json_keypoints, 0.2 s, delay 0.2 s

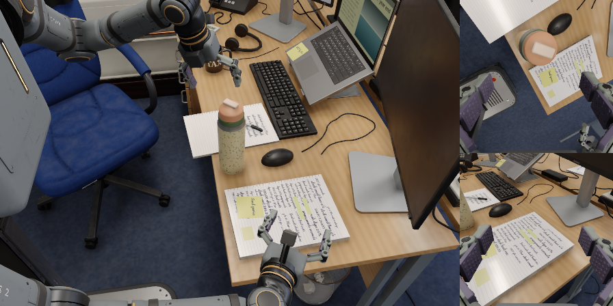R 571 -13 188, 53 82 -20, 84 -55 -1, 106. L 431 317 325, 28 8 -96, 90 -38 23, 106. Camera 372 -408 872, 8 67 -74, 99 -14 -1
{"right": {"points": [507.0, -112.0, 212.9, 518.3, 20.8, 188.8, 623.6, -47.7, 188.1]}, "left": {"points": [398.3, 307.5, 439.7, 487.9, 293.7, 339.0, 375.0, 341.3, 310.6]}}

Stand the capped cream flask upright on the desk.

{"right": {"points": [506.9, -112.1, 212.9, 518.4, 20.7, 188.7, 623.5, -47.9, 188.0]}, "left": {"points": [388.8, 305.6, 456.7, 480.9, 291.6, 358.2, 368.7, 339.2, 327.0]}}
